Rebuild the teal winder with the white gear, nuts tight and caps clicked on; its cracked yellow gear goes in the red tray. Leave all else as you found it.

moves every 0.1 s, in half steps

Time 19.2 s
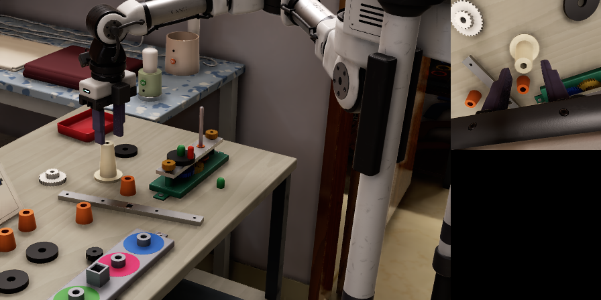C525 R448657592500600500561500579041e531587625

R560472495
R586490493
R604496492
R610500491
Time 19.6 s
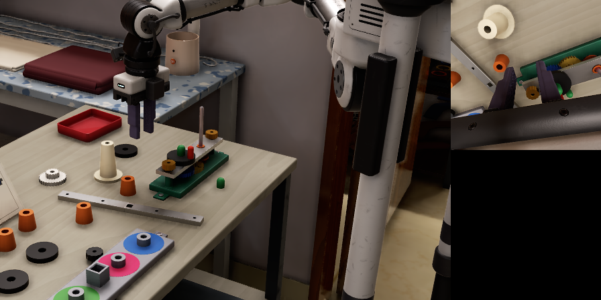C525 R466655591499600500561500579029e546583628

R606502492
R586506491
R562512495
R534528497
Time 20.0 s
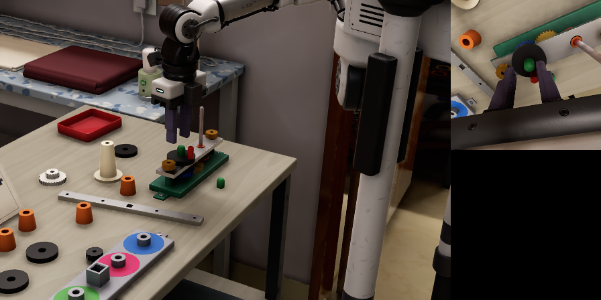C525 R483656589499600500561500579029e562581630

R514540499
R502538498
R500528500
R500514500
